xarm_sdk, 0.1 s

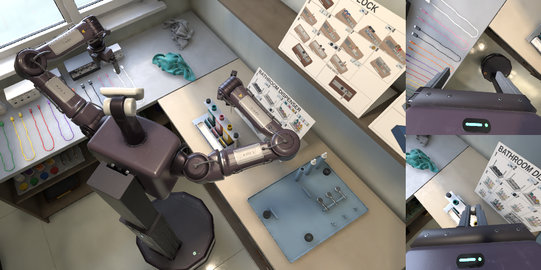R 523 -155 1112, 54 17 -82, 30 -95 0, 13. L 399 443 1180, 0 0 -100, 0 -100 0, 110. Base. Camera -271 -475 2190, 44 28 -86, 44 -89 -6
right.set_servo_cartesian([523.1, -155.1, 1111.5, 179.8, -34.7, 17.4])
right.set_gripper_position(97)
left.set_servo_cartesian([398.8, 443.1, 1179.6, 180.0, 0.1, 0.0])
left.set_gripper_position(850)
base.move(0.0, 0.0, 0.0)

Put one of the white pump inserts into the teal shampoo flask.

right.set_servo_cartesian([538.3, -94.3, 1111.0, 180.0, -34.9, 17.6])
right.set_gripper_position(0)
left.set_servo_cartesian([398.7, 443.3, 1179.5, 180.0, 0.1, 0.0])
base.move(0.0, -0.1, 0.0)
